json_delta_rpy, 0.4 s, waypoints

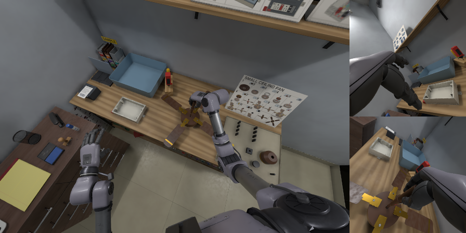R 541 -257 236, 2 2 -100, 88 47 3, 11, tips 15 34 124, 22 62 125, 5 60 125, -12 55 122, -30 57 109. L 448 280 328, 70 -12 -71, -70 12 -71, 96, tips 15 12 123, 26 -105 124, 5 -106 125, -16 -106 122, -40 -102 103. Base. Head -18 66. Camera 216 -18 915, 39 -13 -91, -31 -95 0

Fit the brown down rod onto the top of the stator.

{"right": {"position": {"x": -0.5, "y": 0.7, "z": -5.4}, "rotation": {"roll": -0.6, "pitch": -0.3, "yaw": -0.5}, "grip": 0.00, "thumb": {"thumb_x": 2.3, "thumb_y": 17.5, "thumb_z": -5.8}, "index": {"index_x": -0.9, "index_y": -10.3, "index_z": -3.6}, "middle": {"middle_x": 0.0, "middle_y": -7.4, "middle_z": -3.4}, "ring": {"ring_x": -0.5, "ring_y": 0.6, "ring_z": 0.0}, "little": {"little_x": -0.1, "little_y": 0.1, "little_z": -0.2}}, "left": {"position": {"x": 0.1, "y": -0.1, "z": 0.1}, "thumb": {"thumb_x": 0.0, "thumb_y": -0.1, "thumb_z": 0.0}, "index": {"index_x": 0.0, "index_y": 0.1, "index_z": 0.0}, "middle": {"middle_x": 0.0, "middle_y": 0.1, "middle_z": 0.0}}, "base": {"forward": -0.1, "left": 0.0, "turn_left": 0.0}, "head": {"pan": 0.1, "tilt": 0.0}}
